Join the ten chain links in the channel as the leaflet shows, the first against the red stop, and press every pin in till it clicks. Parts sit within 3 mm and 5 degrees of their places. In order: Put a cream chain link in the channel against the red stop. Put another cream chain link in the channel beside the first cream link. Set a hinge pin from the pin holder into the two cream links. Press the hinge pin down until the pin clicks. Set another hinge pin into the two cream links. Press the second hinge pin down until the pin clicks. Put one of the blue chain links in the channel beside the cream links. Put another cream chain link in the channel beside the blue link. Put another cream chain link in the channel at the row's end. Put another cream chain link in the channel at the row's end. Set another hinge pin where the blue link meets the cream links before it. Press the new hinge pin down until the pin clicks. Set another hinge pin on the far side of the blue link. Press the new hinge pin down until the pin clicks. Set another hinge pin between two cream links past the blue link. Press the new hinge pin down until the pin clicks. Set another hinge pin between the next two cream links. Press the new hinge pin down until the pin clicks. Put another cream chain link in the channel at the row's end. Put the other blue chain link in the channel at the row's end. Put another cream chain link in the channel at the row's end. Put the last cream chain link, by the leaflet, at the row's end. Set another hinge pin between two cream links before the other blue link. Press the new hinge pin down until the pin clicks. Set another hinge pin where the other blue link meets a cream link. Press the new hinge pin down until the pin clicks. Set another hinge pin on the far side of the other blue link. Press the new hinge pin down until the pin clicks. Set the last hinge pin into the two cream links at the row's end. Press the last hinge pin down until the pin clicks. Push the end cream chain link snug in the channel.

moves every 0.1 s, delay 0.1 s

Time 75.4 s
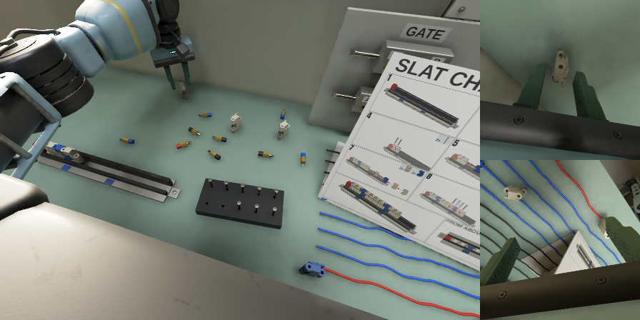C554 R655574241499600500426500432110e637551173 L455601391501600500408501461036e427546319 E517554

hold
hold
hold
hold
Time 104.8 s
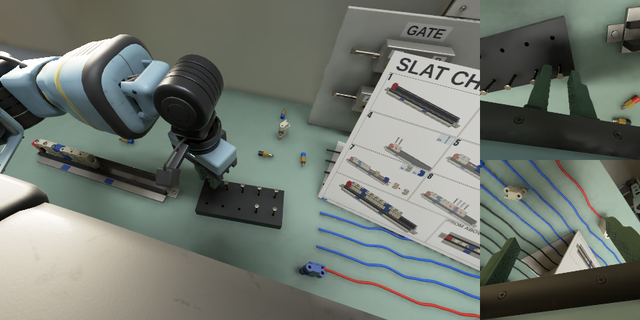C554 R655573240499600500426500432110e637551173 L486597303500600500421500561022e410550315 E517554

L500500500500500500478
hold
hold
hold
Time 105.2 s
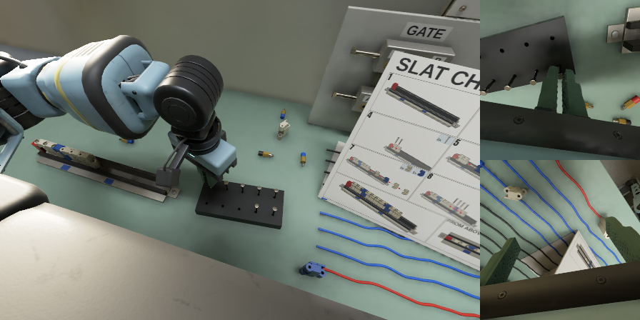C554 R655573240499600500426500432110e637551173 L486597303500600500421500561008e410550315 E517554

L500498500
L500484500
L500469500
L500464500
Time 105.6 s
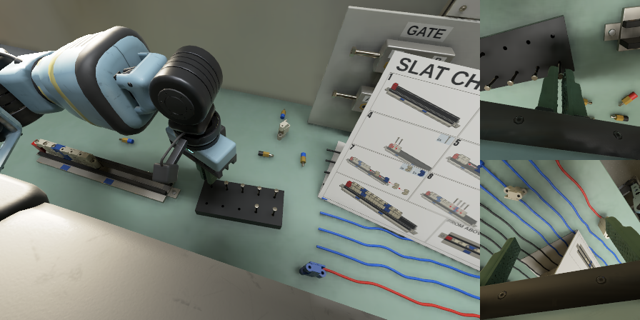C554 R655573240499600500426500432110e637551173 L486592303500600500420500561007e410548315 E517554

L500468500e503481502
L500481500e501488501
Le501495500
hold
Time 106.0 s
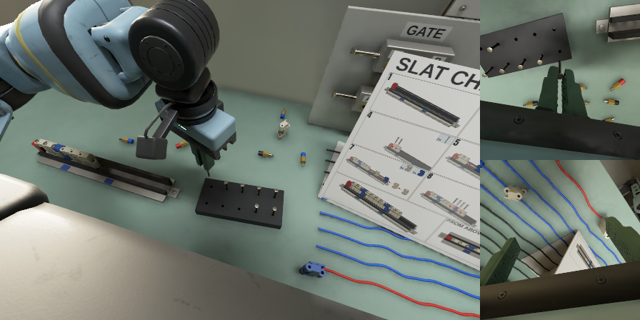C554 R655573241499600500426500432110e637551173 L486581303500600500421500561007e411541316 E517554

hold
hold
hold
L482497504
L463495509
